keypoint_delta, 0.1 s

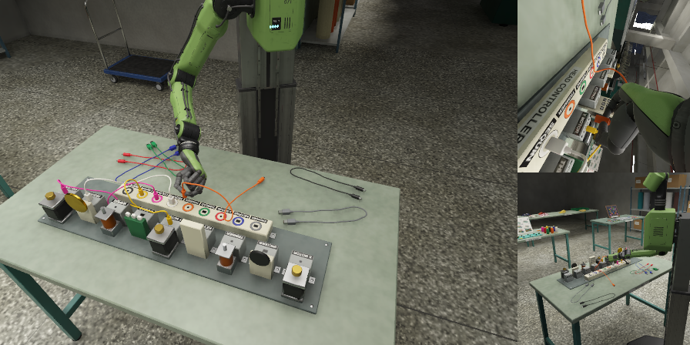R -239 683 682, -47 40 -79, 86 -2 -52, 2, tips 18 34 106, 18 57 108, 6 45 62, -10 43 55. Base. Camera 796, -1 66 75, 100 1 0

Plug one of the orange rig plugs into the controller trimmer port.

R500503501503500498496500502t501508496i501493496m500500500r500499501 B500500500
